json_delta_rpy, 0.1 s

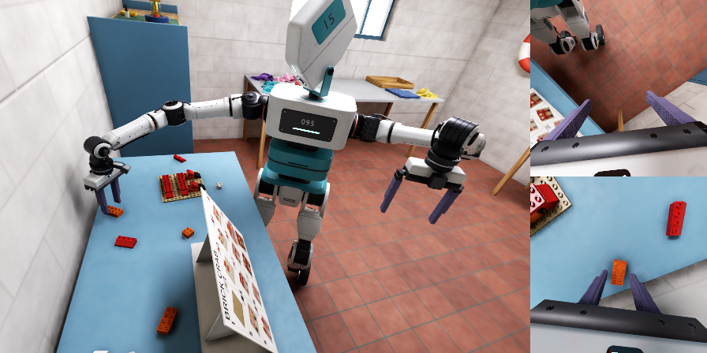R 441 -665 806, 0 -6 -100, 100 -4 1, 52. L 420 340 1070, 0 0 -100, 0 100 0, 128. Base. Camera 1047 -11 1533, -81 -10 -58, -21 97 12

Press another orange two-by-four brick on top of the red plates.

{"right": {"position": {"x": -0.3, "y": -0.4, "z": -5.5}, "grip": 0.36}}
